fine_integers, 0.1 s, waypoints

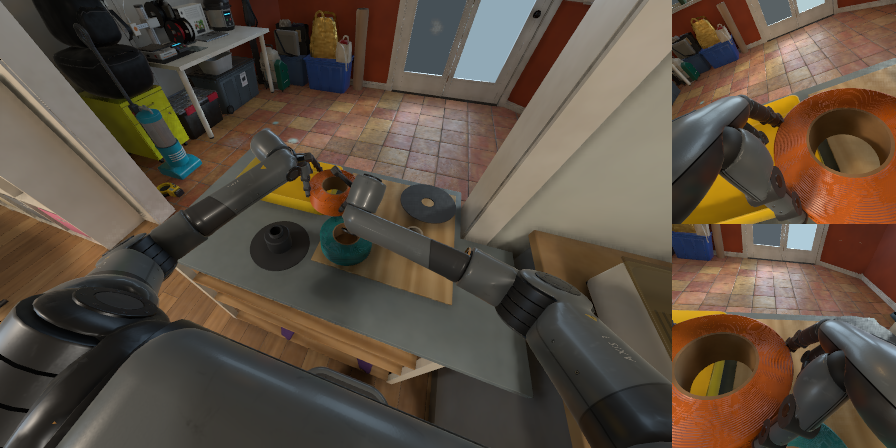R 625 136 926, 16 44 -88, 91 -40 -3, 68, tips 16 -12 122, 29 102 125, 6 44 75, -13 40 67. L 645 282 941, 4 -28 -96, -99 -16 0, 65, tips 9 6 123, 29 -105 124, 6 -45 63, -14 -43 57. Base. Camera 124 25 1437, 59 20 -78, 32 -95 0
62499,13584,92576,-23465,-15155,-5616,6825,1603,-1201,12171,2865,10195,12460,560,4353,7501,-1309,4011,6673,64458,28231,94100,22300,-19049,3226,6463,921,621,12300,2896,-10504,12381,560,-4481,6316,-1353,-4258,5652,0,0,0

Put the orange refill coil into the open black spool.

54849,20475,93576,-22815,-15753,-5593,5248,2565,-400,12372,2664,8195,12760,560,4404,7551,-1297,4029,6717,56835,31959,95100,22091,-19102,3304,5078,1646,108,12544,2797,-8965,12773,560,-4479,6506,-1355,-4274,5752,-1,1,-1
